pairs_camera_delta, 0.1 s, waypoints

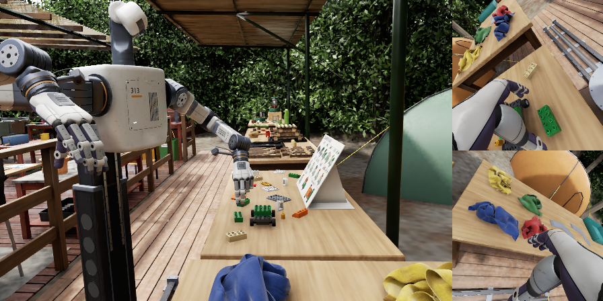R -274 26 643, 4 99 15, 88 4 -48, 96, tips 15 -12 123, 21 106 124, 4 106 125, -13 107 122, -28 104 102. L 50 181 1323, 4 99 15, -3 -15 99, 96, tips 15 9 124, 24 -102 125, 7 -102 125, -10 -40 65, -22 -39 59. Base. Camera 468, -4 -99 -15

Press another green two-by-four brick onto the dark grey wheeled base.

R: position x=+1 y=+0 z=+0 rotation rx=+0.0 ry=+0.0 rz=+0.1 | L: position x=-6 y=+1 z=+2 rotation rx=-0.1 ry=-0.5 rz=+0.2 grip=-1 thumb thumb_x=+0 thumb_y=-1 thumb_z=+0 index index_x=+0 index_y=-1 index_z=+0 middle middle_x=+0 middle_y=+0 middle_z=+0 ring ring_x=+0 ring_y=+0 ring_z=+0 little little_x=+0 little_y=+0 little_z=+0 | base forward=+0 left=+0 turn_left=+0.0
